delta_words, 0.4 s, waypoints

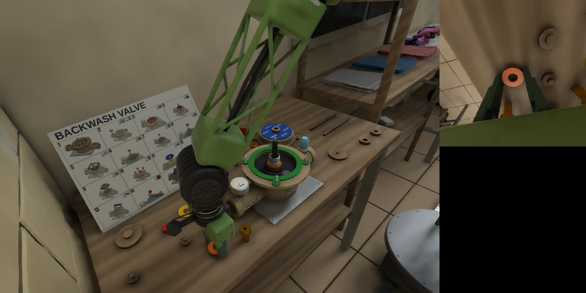R -64 523 320, 0 100 0, -61 0 79, 39. Base. Camera 529, -6 57 82, 99 11 0

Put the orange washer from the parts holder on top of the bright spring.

R right 69 up 125 away 77 close 7 B500500500
